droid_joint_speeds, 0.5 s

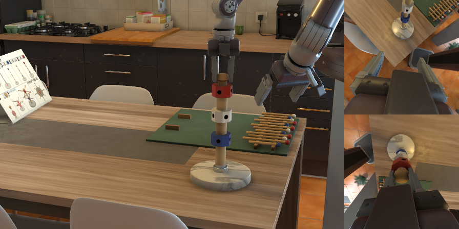R joints -7 24 27 86 0 43 -67, 480 -137 1084, 0 0 -100, 96 -28 0, 38. L joints 19 20 38 85 -135 -58 44, 453 180 1099, 5 -62 -79, -100 -8 0, 94. Torso joints 842. Base. Camera 1072 1366 1445, -26 -92 -29, -96 27 -1

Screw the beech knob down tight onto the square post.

[0.00, 0.01, -0.01, -0.01, 0.00, 0.02, 1.78, 0.70, 0.00, 0.00, 0.00, 0.00, 0.00, 0.00, 0.00, 0.00, 0.000, 0.000, 0.000, 0.000]
